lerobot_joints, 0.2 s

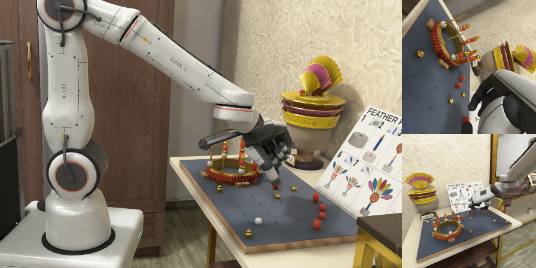R joints -4 -10 133 -100 -45 51, 541 162 105, 55 1 -83, 9 99 8, 12, tips 24 43 155, 25 91 157, 9 62 105, -14 57 94, -31 55 85. Torso joints 367. Camera 378 -963 527, -4 96 -27, 100 6 6
{"j1.pos": -3.8, "j2.pos": -9.9, "j3.pos": 132.5, "j4.pos": -100.3, "j5.pos": -44.5, "j6.pos": 50.8, "grip.pos": 9, "thumb_x.pos": 24.3, "thumb_y.pos": 42.8, "thumb_z.pos": 154.7, "index_x.pos": 24.9, "index_y.pos": 90.8, "index_z.pos": 156.9, "middle_x.pos": 9.1, "middle_y.pos": 61.6, "middle_z.pos": 105.1, "ring_x.pos": -14.3, "ring_y.pos": 57.1, "ring_z.pos": 94.0, "little_x.pos": -30.5, "little_y.pos": 55.4, "little_z.pos": 84.7, "t1.pos": 367.0}

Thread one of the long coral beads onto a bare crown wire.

{"j1.pos": 2.8, "j2.pos": -4.5, "j3.pos": 131.1, "j4.pos": -90.9, "j5.pos": -48.7, "j6.pos": 31.9, "grip.pos": 9, "thumb_x.pos": 25.0, "thumb_y.pos": 42.9, "thumb_z.pos": 154.7, "index_x.pos": 24.9, "index_y.pos": 90.8, "index_z.pos": 156.8, "middle_x.pos": 9.1, "middle_y.pos": 61.6, "middle_z.pos": 105.2, "ring_x.pos": -14.4, "ring_y.pos": 57.2, "ring_z.pos": 94.3, "little_x.pos": -30.9, "little_y.pos": 56.3, "little_z.pos": 83.8, "t1.pos": 367.0}
